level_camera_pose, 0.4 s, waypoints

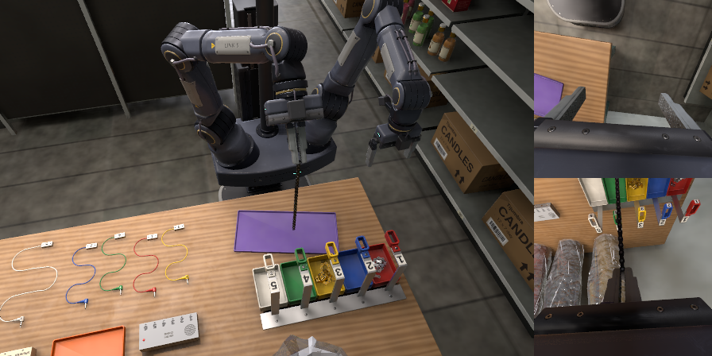R 57 554 501, 12 72 -69, 99 -1 17, 5. L 338 782 703, 0 100 0, 97 0 26, 110. Camera 937, -1 78 63, 100 2 0
R514639375512572431599499517005 L585695426500600500597500526110

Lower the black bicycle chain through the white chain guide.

R504614357520551417597500523000
